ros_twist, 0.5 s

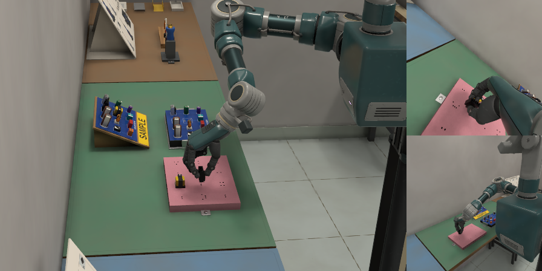R 472 65 82, 1 -1 -100, 100 7 1, 11, tips 15 34 124, 23 60 125, 6 60 125, -9 41 58, -21 41 53. Base. Camera 576 1558 954, -6 -89 -46, -100 6 3

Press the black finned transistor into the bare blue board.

twist: {linear: {x: 0.035, y: -0.247, z: 0.037}, angular: {x: 0.01, y: 0.02, z: 0.00}}
gripper: {position: 0.000}
thumb: {thumb_x: 0.000, thumb_y: 0.000, thumb_z: 0.000}
index: {index_x: 0.000, index_y: 0.000, index_z: 0.000}
middle: {middle_x: 0.000, middle_y: 0.000, middle_z: 0.000}
ring: {ring_x: -0.002, ring_y: 0.002, ring_z: -0.001}
little: {little_x: 0.000, little_y: 0.002, little_z: -0.004}
cmd_vel: {linear: {x: 0.000, y: 0.000}, angular: {z: 0.000}}
